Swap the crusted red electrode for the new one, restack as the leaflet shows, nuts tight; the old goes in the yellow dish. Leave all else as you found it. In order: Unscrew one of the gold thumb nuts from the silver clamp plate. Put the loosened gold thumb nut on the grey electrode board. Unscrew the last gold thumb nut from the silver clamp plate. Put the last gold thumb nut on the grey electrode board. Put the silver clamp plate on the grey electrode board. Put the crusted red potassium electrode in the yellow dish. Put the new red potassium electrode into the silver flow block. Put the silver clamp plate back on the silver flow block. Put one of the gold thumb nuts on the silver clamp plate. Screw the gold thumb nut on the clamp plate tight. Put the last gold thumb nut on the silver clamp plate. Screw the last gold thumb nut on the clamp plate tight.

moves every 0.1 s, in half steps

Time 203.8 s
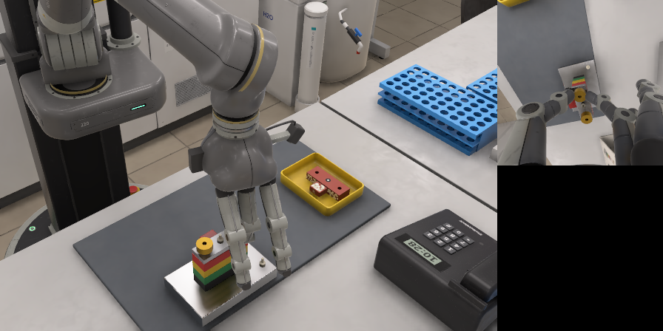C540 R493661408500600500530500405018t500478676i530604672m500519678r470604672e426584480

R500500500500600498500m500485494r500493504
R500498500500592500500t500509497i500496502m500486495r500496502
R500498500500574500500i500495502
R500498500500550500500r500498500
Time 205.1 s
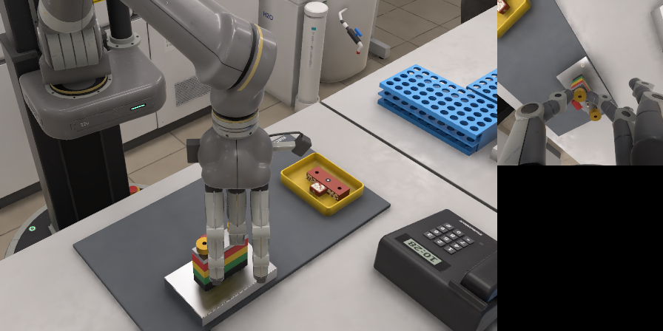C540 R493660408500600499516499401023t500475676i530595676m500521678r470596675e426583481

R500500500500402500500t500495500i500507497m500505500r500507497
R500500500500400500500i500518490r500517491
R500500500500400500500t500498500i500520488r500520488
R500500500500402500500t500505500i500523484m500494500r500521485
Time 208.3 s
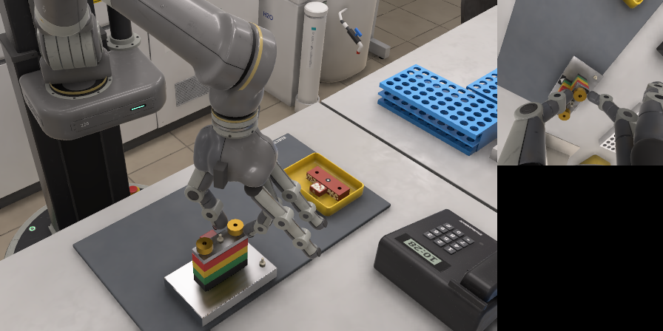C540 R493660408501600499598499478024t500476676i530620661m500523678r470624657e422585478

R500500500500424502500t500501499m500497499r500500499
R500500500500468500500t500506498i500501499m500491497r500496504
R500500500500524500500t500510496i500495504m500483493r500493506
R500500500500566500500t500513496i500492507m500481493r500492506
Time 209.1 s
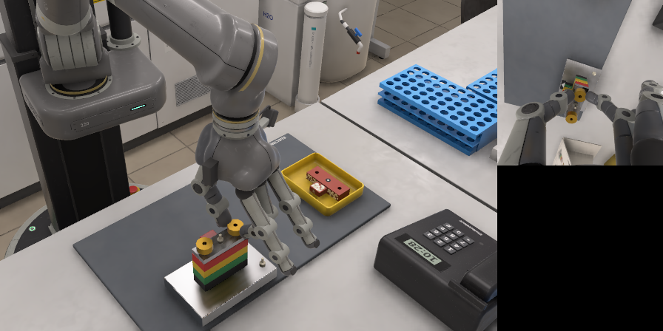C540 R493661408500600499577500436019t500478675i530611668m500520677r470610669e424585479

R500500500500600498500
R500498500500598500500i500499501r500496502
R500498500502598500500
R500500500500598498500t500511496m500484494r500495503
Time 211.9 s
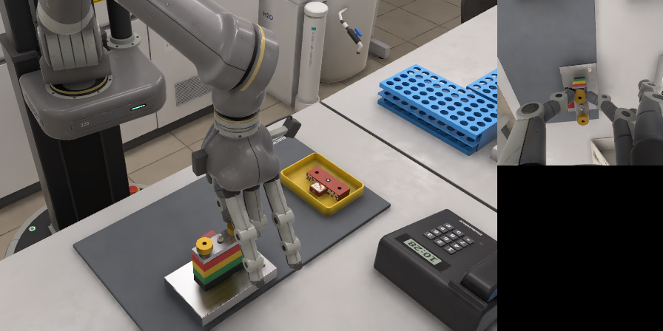C540 R494661409500600500543500410018t500478675i530608670m500519677r470605672e426584481

R494500497500600500500i500496502m500481493e507498507
R496500498500594500500i500498501
R500500500500578500500
R502500500500558500500i500497502
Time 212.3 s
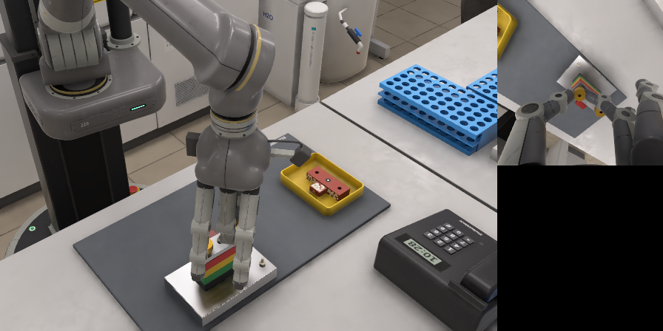C540 R492660408500600500476500403018t500477675i530605672m500519677r470599675e428583482

R504500500500530500500
hold
Ri500500499
hold
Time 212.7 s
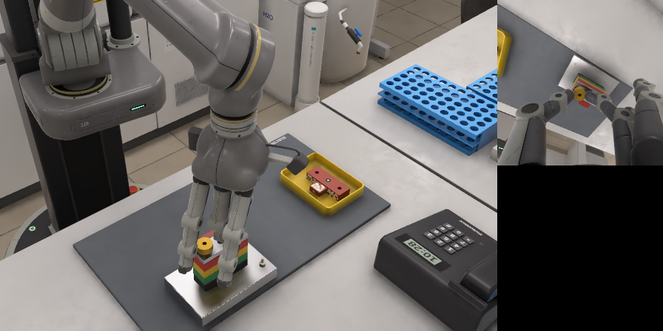C540 R492660408500600500463500407018t500477675i530601674m500519677r470599675e428583483

Rt500509497i500501499m500488496
R504500498500500498500t500502499i500501500m500497499
Rt500499500i500499501m500501500
Rt500498500i500499501m500502500
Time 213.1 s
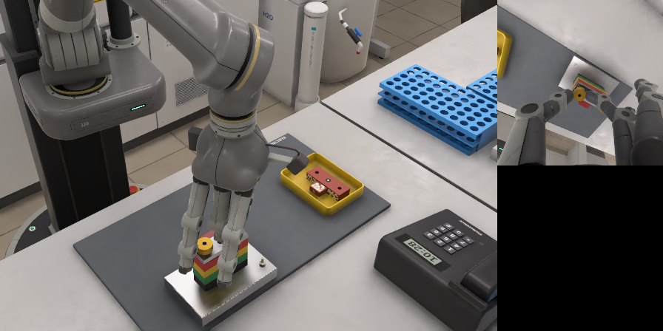C540 R493660408501600500462500407021t500476676i530603673m500520678r470599675e428583483

R504502500500494500500t500497500m500503500
R502502500500478500500t500496500m500503500
R500500500500460500500m500503500
R500500500500438500500t500499500i500503499m500503500r500503498
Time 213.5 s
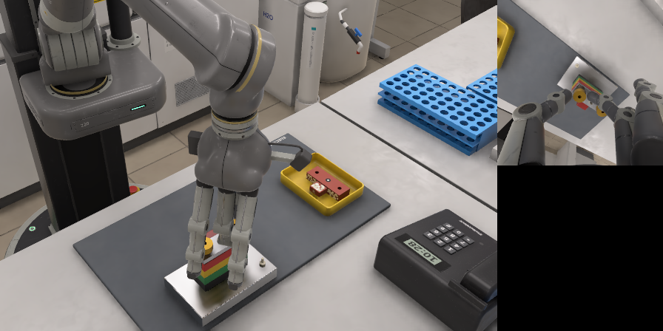C540 R493660408501600500478500403028t500472676i530602674m500523678r470599675e428583482

R500500502500422500500t500504500i500523483m500496500r500526482
R498500500500416502500
R498500500498422502500t500504500
R502500500500440500500t500499500m500499500e487504489
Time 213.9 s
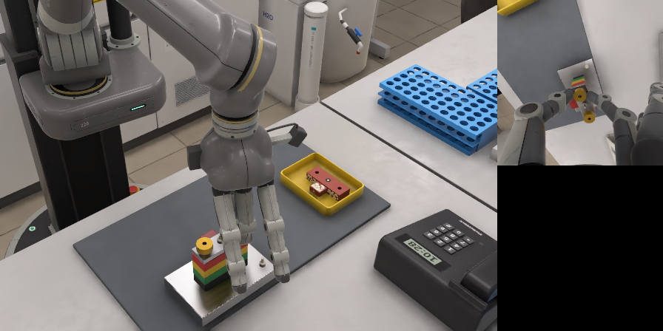C540 R493661408500600499537499407022t500476676i530623659m500521678r470623659e426584481

R500500500500464500500t500503499i500499500m500494498r500500499
R498500498500500500500t500508497i500493506m500485494r500495504
R500498502500534500500t500513495i500493506m500480492r500493506
R500498502500562500500i500492506r500492506
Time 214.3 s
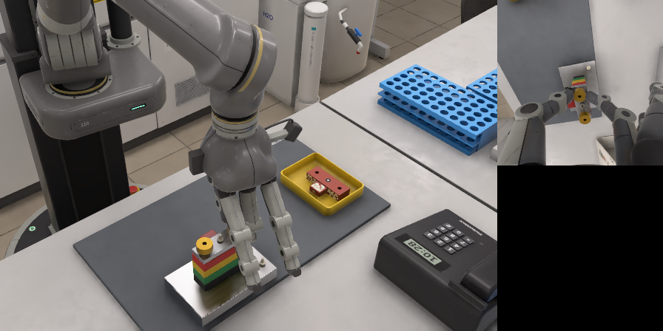C540 R493661408500600500541499409019t500477675i530619662m500519677r470620661e425584480

R500498500500578500500t500512496i500492506r500492506
R500498500500584498500i500492506r500492506
R498498500500580498500i500492505r500492505
R500500502500562500500i500492505r500492505
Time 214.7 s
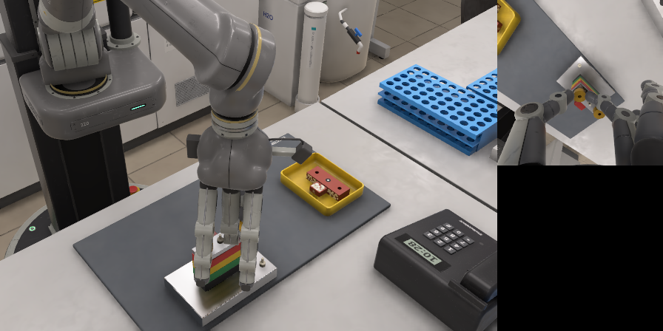C540 R493660408501600499482499402019t500477675i530610669m500519678r470610668e428583482

R498500500500542500500i500492505m500481492r500492505
R496500502502520500500i500492505r500492505
R494500503i500493504r500492504
hold
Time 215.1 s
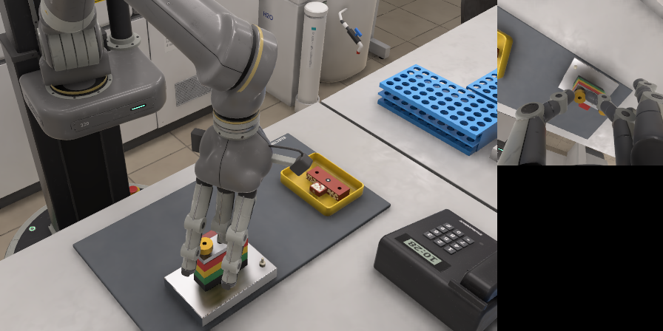C540 R494660408501600500463500407018t500478675i530600674m500519677r470600674e429583483

Rm500480492r500496502
Rt500507498m500487496
R494498503t500502499i500501500m500497499r500501500
Rt500499500m500501500r500502499
Rt500498500m500502500
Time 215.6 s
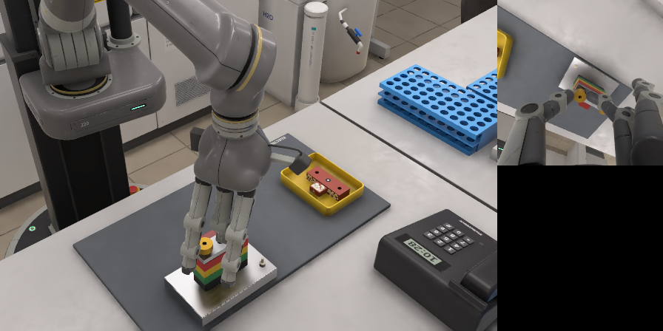C540 R493660408501600500463500407022t500477675i530600675m500522678r470598675e429583483

R498500500500500500500t500496500m500503500
Rt500494500i500503498m500505500r500504498
Rt500491501i500511493m500508500r500514491
Rt500494501i500513492r500516490
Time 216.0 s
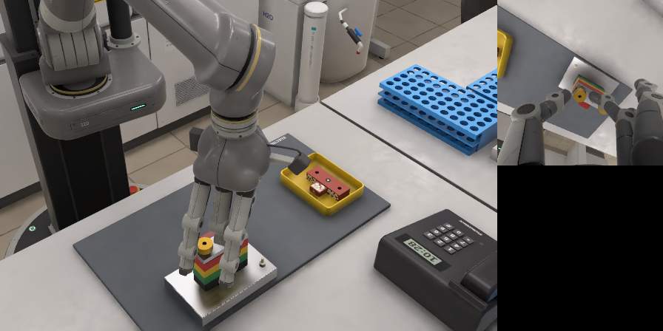C540 R493660408501600500463500407034t500470675i530606671m500528678r470607670e428583483

Ri500514491r500516489
R500492500t500495500i500512491m500505500r500512491
R500476500t500487500i500509493m500513500r500509493
R496460504496504498500t500479500m500520500r500506495
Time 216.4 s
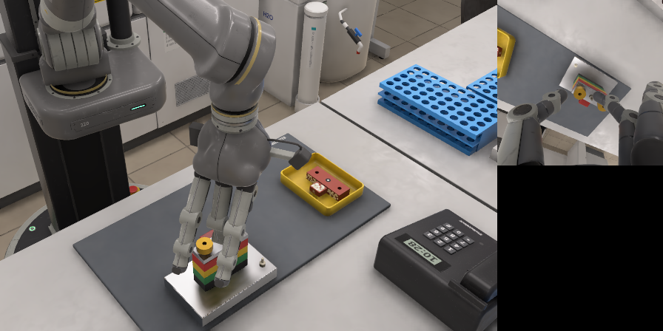C540 R493657408501600499463500407052t500462676i530618663m500537678r470622659e429583483

R487452513491510493500t500474500i500505496m500525500r500504497
R478450522485516485500t500479500i500505495m500520500e447448557
R472452527478524478500e431436583
R469456531475530472500i500504496
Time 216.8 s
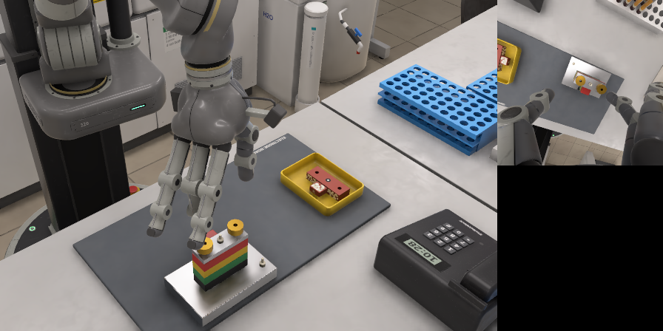C540 R488647412513598485449493414097t500439676i530620661m500560678r470625657e419572496

R469458533475532468500i500503497
R469458533475530464500i500503497
R467460531477528464500
R467462533479526466500i500503497
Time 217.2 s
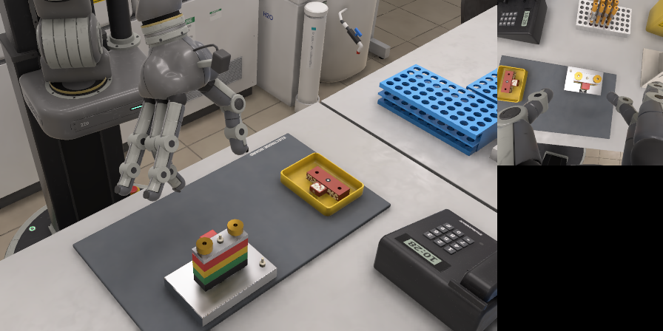C540 R482637419531587463429496430099t500438676i530619662m500560678r470625657e408562523

R472474529486520473500i500503497
R478488520492512483500i500506495
R487498509497504492500
R496502502i500508493
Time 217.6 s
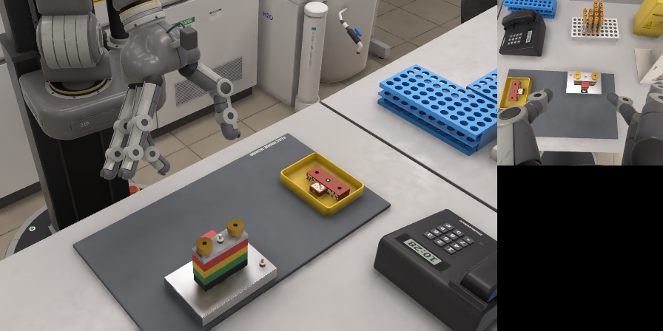C540 R478635423538581455424500435099t500438676i530623659m500560678r470625657e406560539

R500502500500500500500i500503497
hold
hold
hold
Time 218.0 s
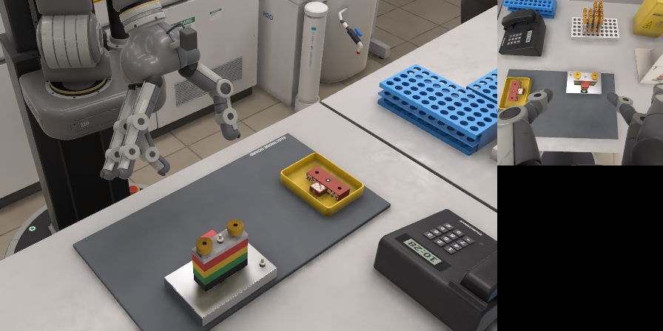C540 R478635423538581455424500436099t500438676i530624657m500560678r470625657e406560539

hold
hold
hold
hold
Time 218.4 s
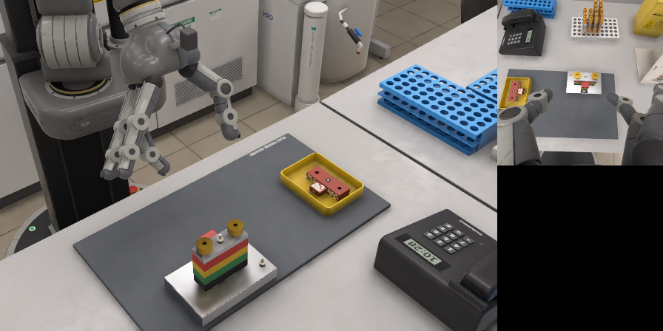C540 R478635423538581455424500436099t500438676i530624657m500560678r470625657e406560539

hold
hold
hold
hold
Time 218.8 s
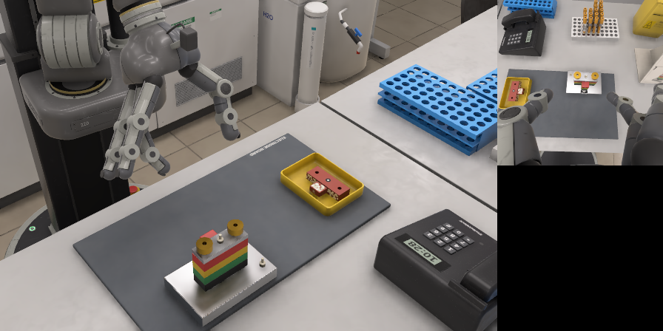C540 R478635423538581455424500436099t500438676i530624657m500560678r470625657e406560539

done
